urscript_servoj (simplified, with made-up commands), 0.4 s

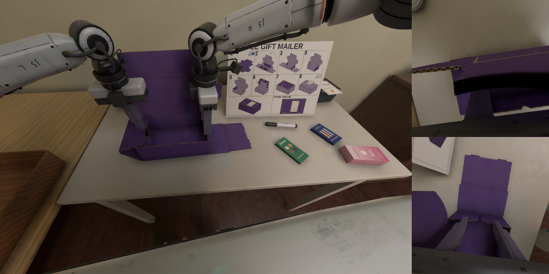R joints 119 15 -126 88 -58 67 -29, 485 -79 871, 0 0 -100, -100 7 0, 62. L joints 94 32 -89 86 -86 93 -129, 509 149 879, 0 -1 -100, -7 -100 1, 0. Torso joints 273. Base. Camera 141 -14 1236, 61 -12 -78, -19 -98 0
right: servoj([2.0788, 0.2629, -2.1922, 1.5332, -1.0172, 1.1719, -0.5034])
right: rq_move(131)
left: servoj([1.6450, 0.5515, -1.5559, 1.5089, -1.5005, 1.6188, -2.2520])
left: rq_move(255)
set_torso([0.273])
set_base([0.000, 0.000, 0.0000])

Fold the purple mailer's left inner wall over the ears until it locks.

right: servoj([2.0627, 0.2566, -2.2049, 1.5328, -1.0296, 1.1579, -0.4993])
right: rq_move(114)
left: servoj([1.5925, 0.7619, -1.4351, 1.5283, -1.3581, 1.5517, -2.4290])
left: rq_move(183)
set_base([0.000, 0.000, 0.0004])
